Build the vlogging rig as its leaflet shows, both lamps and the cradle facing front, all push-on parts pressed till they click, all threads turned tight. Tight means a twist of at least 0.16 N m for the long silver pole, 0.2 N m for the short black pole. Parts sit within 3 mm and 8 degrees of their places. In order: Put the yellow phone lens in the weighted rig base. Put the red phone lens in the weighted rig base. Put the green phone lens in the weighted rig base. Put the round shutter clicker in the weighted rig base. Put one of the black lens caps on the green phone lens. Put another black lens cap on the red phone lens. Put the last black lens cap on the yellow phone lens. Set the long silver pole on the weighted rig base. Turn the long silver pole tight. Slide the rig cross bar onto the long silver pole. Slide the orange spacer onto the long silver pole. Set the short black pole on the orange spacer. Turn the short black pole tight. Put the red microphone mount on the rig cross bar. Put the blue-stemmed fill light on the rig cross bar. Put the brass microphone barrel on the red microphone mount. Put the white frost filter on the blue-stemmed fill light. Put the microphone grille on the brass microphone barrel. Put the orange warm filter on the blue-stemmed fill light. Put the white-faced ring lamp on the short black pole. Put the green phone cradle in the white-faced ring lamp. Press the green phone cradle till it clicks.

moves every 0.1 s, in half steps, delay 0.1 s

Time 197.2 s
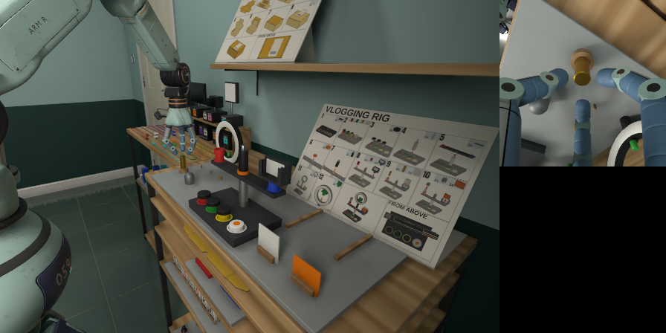C521 R438566474500600500579500562034t500475646i522512646m479512646e417450408

R500514500
R497526500
R497530500
R500526500t500505500i496498500m504498500
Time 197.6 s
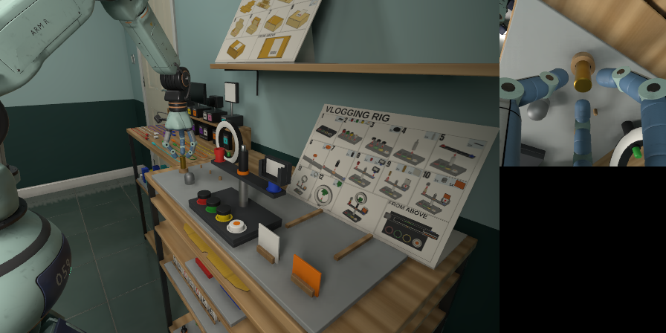C521 R438571474500600500578501562034t500475646i522512646m479512646e418452410

R502522499
R500516500
R500508500t500505500i496498500m504498500
Ri496498500m504498500
